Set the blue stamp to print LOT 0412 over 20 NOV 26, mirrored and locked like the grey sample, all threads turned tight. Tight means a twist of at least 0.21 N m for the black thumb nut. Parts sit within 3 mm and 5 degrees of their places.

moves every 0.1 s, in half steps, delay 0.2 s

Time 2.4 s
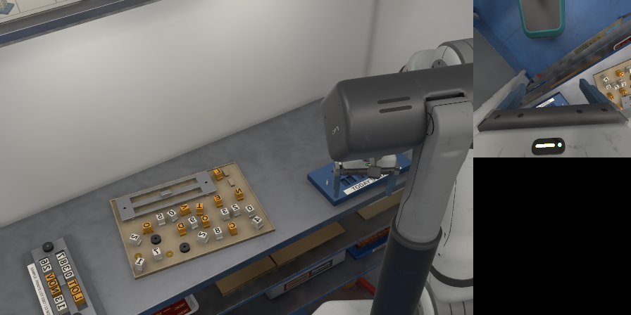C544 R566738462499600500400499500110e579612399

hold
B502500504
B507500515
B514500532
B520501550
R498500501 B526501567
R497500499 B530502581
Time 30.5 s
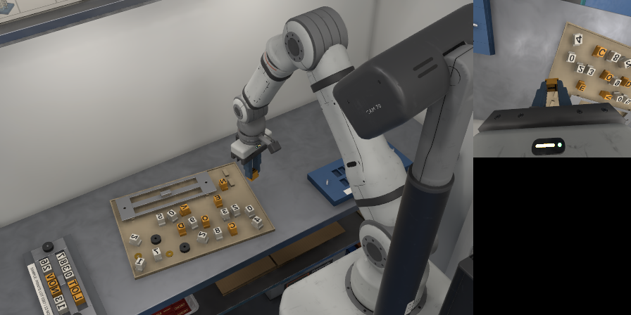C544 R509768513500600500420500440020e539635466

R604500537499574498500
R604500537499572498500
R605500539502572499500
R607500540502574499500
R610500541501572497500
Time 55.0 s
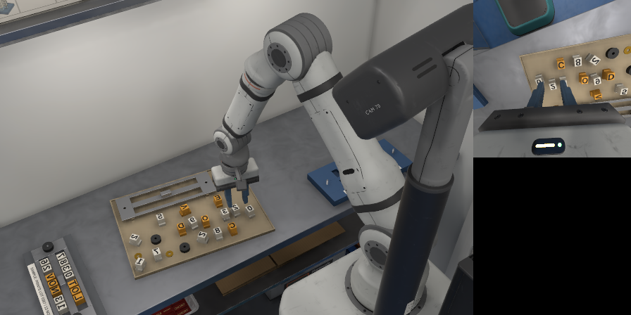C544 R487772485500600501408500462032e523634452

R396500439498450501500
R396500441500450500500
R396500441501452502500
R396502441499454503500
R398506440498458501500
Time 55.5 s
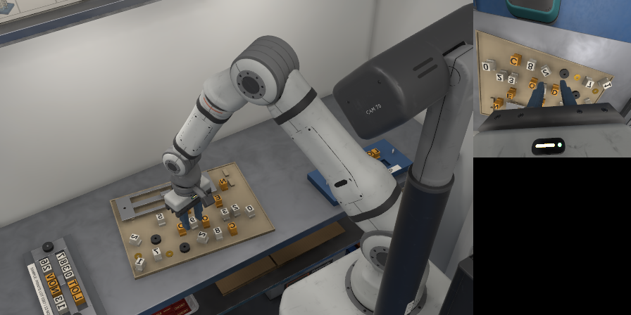C544 R459772468500600501436501423032e508639442

R402514443500462500500
R408522446500466500500
R427528457499474503500
R455534475499482503500
R481532489
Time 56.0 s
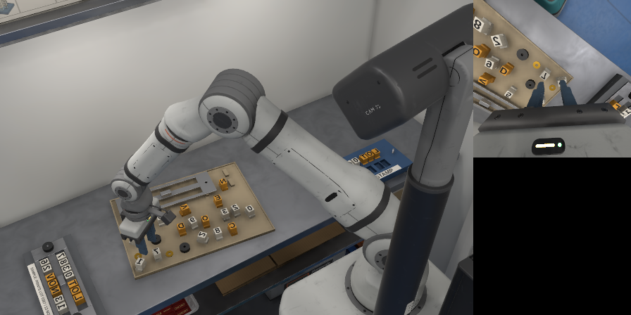C544 R433777453500600500466500406032e494651434

R494522496500496500500
R499512498
hold
hold
hold
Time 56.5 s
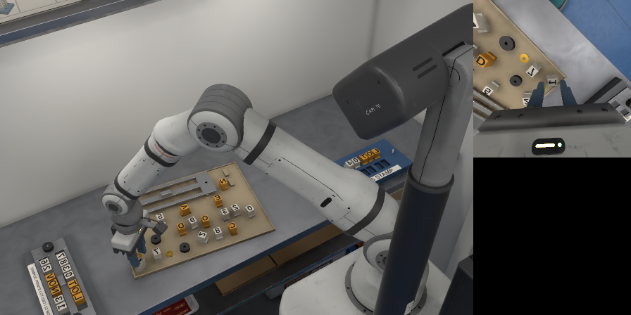C544 R431782452500600500470500405032e491655433

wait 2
R500514500
R500526500
R500528500
R500522500
hold
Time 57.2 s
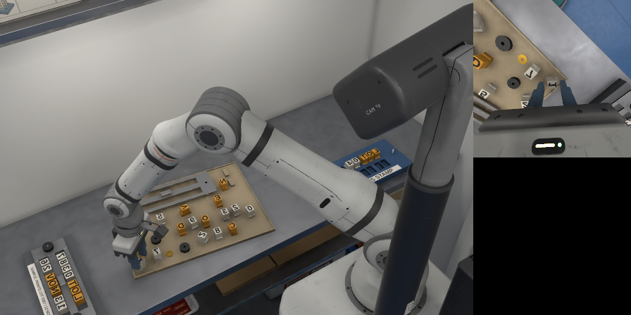C544 R431786452500600500470500405032e489658434

hold
R502500499
hold
R500500500498500501468
hold
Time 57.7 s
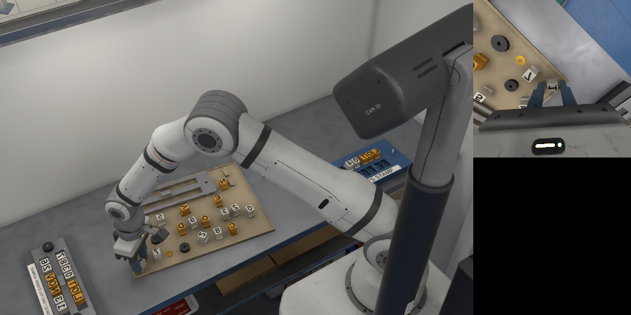C544 R431788452499600500470500405032e489659434

hold
hold
hold
hold
R500496500
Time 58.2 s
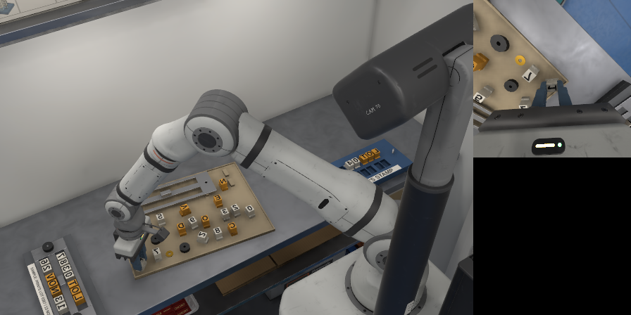C544 R431788452499600499470499405020e489659434

R500482500
R503462501
R514436507502498499500
R530422517502494499500
R561432535500490500500
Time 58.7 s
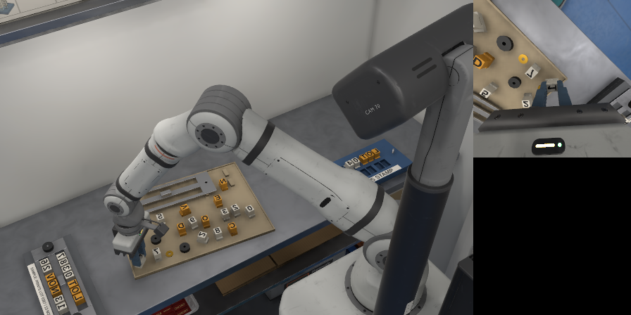C544 R432780453499600500471500404020e492653433

R588454551499488498500
R601474558499486498500
R604486559499484498500
R604494561500482500500
R605498563500482500500
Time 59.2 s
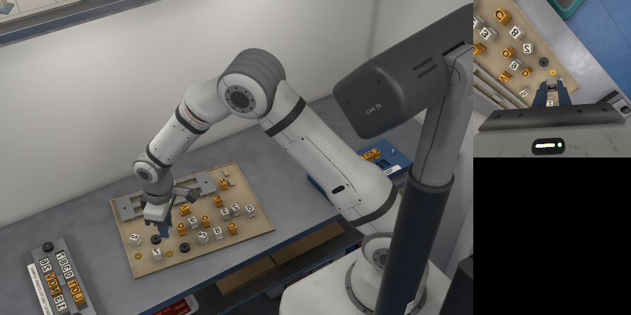C544 R455768466499600500482499402020e508638440

R606500560501482497500
R604498561501482497500
R604498561500480500500
R604500561500480500500
R606500560501480497500
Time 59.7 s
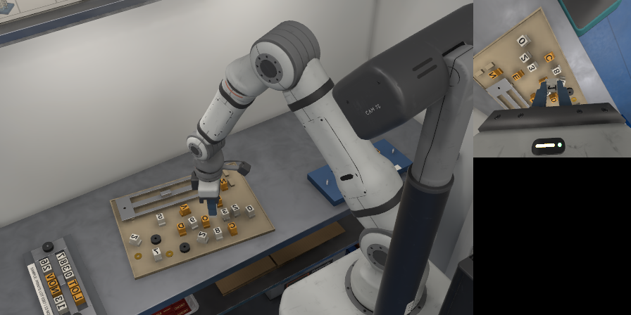C544 R483768482499600499500499400020e523632449

R604500561501480497500
R604500561502480499500
R606500560502480499500
R604498561502480499500
R604498561500480500500
